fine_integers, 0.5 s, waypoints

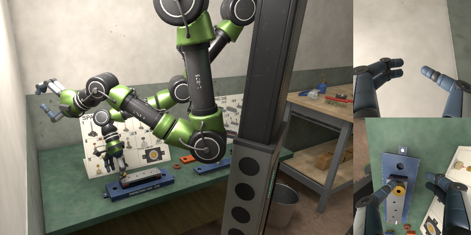R 425 131 866, 0 0 -100, 97 -26 0, 60, tips 0 -41 146, 12 36 147, -12 36 147. L 511 357 1235, 96 29 4, 4 1 -100, 32, tips 0 25 129, 12 -24 131, -12 -24 131. Base. Camera -243 798 1489, 46 -81 -37, -86 -51 4
42510,13141,86607,-24941,-19080,-92,5968,0,-4115,14570,1152,3554,14677,-1151,3573,14686,51079,35744,123465,-13004,9639,-10010,3183,0,2507,12941,1152,-2382,13057,-1151,-2390,13086,0,0,0

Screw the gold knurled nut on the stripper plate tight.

44218,10548,86569,-24961,-19107,-106,5162,0,-3257,14496,1152,3573,14673,-1151,3597,14685,51178,35711,123431,-12983,9652,-9994,3192,0,2471,12915,1152,-2359,13049,-1151,-2418,13078,5,7,-1
